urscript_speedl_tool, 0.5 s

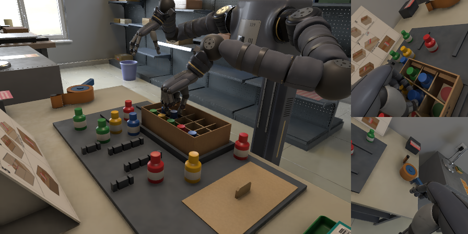R -127 195 1141, 0 100 0, -91 0 -41, 96, tips 15 -12 123, 21 106 124, 4 106 125, -13 107 122, -28 104 102. L 2 297 709, 0 100 0, 99 0 15, 9, tips 15 -29 124, 15 -62 125, 7 -45 62, -10 -42 56, -22 -42 51. Base. Camera 386, 1 41 91, 100 -3 0

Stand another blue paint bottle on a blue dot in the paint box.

speedl(in_tool([0.000, 0.000, 0.000, 0.00, 0.00, 0.00]), a=5) # right
rq_move(0) # right
set_thumb([0.000, 0.000, 0.000]) # right
set_index([0.000, 0.000, 0.000]) # right
set_middle([0.000, 0.000, 0.000]) # right
set_ring([0.000, 0.000, 0.000]) # right
set_little([0.000, 0.000, 0.000]) # right
speedl(in_tool([0.000, 0.001, 0.004, 0.00, 0.00, 0.00]), a=5) # left
rq_move(255) # left
set_thumb([-0.001, 0.010, 0.003]) # left
set_index([-0.003, -0.013, 0.004]) # left
set_middle([0.000, 0.000, 0.000]) # left
set_ring([0.000, 0.000, 0.000]) # left
set_little([0.000, 0.000, 0.000]) # left
set_base([0.000, 0.000, 0.000])
